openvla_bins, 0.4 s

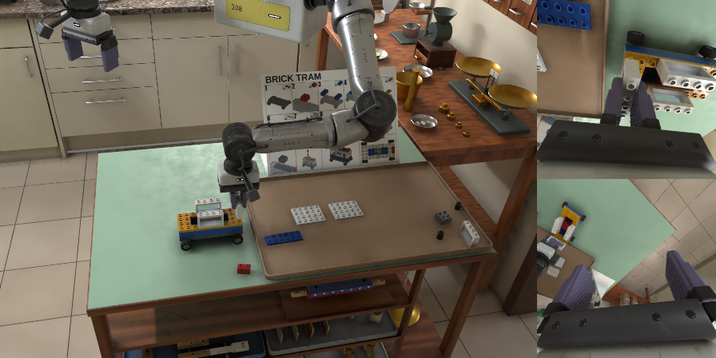R -394 -270 1181, -4 79 61, -88 -32 35, 94. L -76 53 1319, -4 79 62, -98 9 -18, 14. Base. Camera 958, 4 -79 -61

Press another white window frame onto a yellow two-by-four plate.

128 128 128 128 128 128 255 127 132 132 128 127 127 1 128 128 128
